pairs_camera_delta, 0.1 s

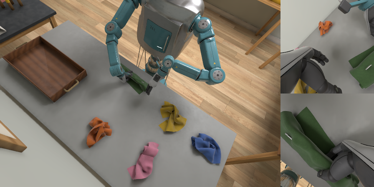R -77 -147 1164, 50 -43 75, -34 70 63, 20, tips 16 25 125, 21 61 126, 4 59 127. L 79 -41 1041, -6 40 91, 60 -72 36, 80, tips 15 0 124, 21 -94 126, 4 -94 125. Base. Camera 1792, 12 -47 -87

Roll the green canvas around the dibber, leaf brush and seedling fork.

R: position x=+0 y=+0 z=+0 rotation rx=+0.0 ry=-0.1 rz=+0.0 grip=-15 thumb thumb_x=+0 thumb_y=+14 thumb_z=-3 index index_x=+0 index_y=-9 index_z=-3 middle middle_x=+1 middle_y=-8 middle_z=-3 | L: position x=+0 y=+0 z=+0 rotation rx=+0.1 ry=+0.0 rz=-0.1 grip=+1 thumb thumb_x=+0 thumb_y=+0 thumb_z=+0 index index_x=+0 index_y=+0 index_z=+0 middle middle_x=+0 middle_y=+0 middle_z=+0 | base forward=+0 left=+0 turn_left=+0.0
